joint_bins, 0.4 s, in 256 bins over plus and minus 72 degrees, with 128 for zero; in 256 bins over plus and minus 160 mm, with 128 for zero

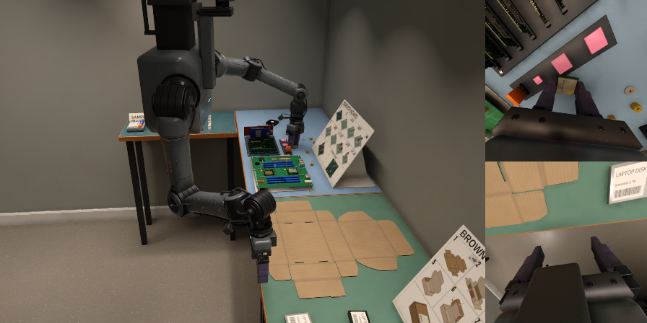R joints -3 -5 39 121 -5 -115 -48, 313 -448 97, 0 0 -100, 24 -97 0, 94. L joints 61 63 -89 55 -66 3 48, 420 611 16, -6 0 -100, 57 82 -4, 38. Torso joints 498. Base. Camera 372 -1369 897, -10 89 -45, 99 11 -1

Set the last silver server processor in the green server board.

128 128 128 128 128 128 128 255 131 131 129 133 124 126 128 73 128 128 128 128
